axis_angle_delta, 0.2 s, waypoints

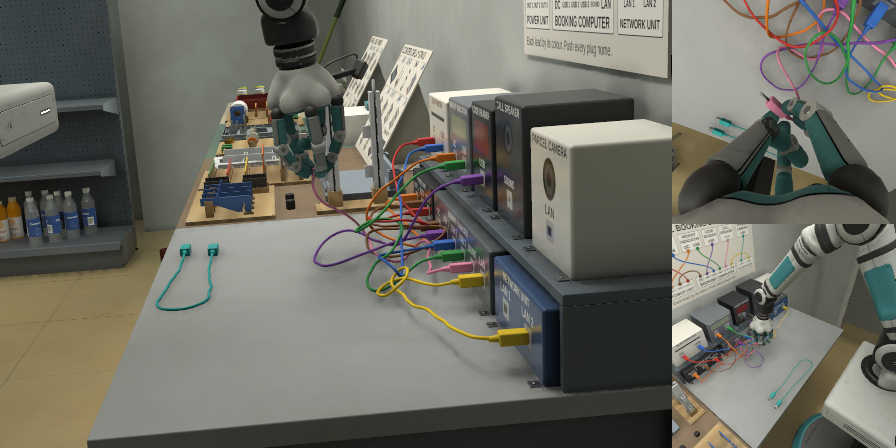R 571 58 154, 12 13 -98, -45 -87 -17, 30, tips 0 28 100, 9 -4 148, 12 16 147, -12 17 147, -14 -4 149. Base. Camera 557 -1286 379, 3 97 -23, 100 -4 -7

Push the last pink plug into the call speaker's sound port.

position: 1.6 -6.5 1.0; rotation: 0.11 -0.13 -0.99 15.2; thumb: 0.0 0.0 0.0; index: -1.0 0.1 -0.6; middle: 0.0 0.0 0.0; ring: 0.0 0.1 0.0; little: 1.0 0.1 -0.5
base: 0.0 0.0 0.0
